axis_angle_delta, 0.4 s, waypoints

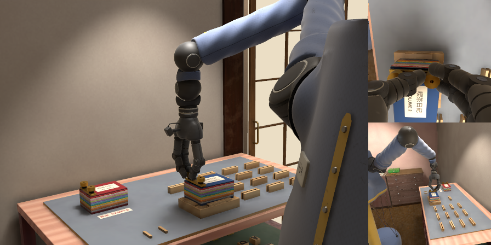R 270 -733 130, 1 0 -100, 47 -88 0, 9, tips 0 -17 176, 15 7 175, -15 21 179. Base. Camera 381 585 552, -7 -98 -20, -100 8 -2

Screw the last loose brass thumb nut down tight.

position: -0.2 -0.2 -0.1; rotation: 0.10 0.85 -0.52 0.4; gripper: 1.2; thumb: 0.0 -0.3 0.0; index: 0.0 0.3 0.0; middle: 0.0 0.2 0.0
base: 0.0 0.0 0.0
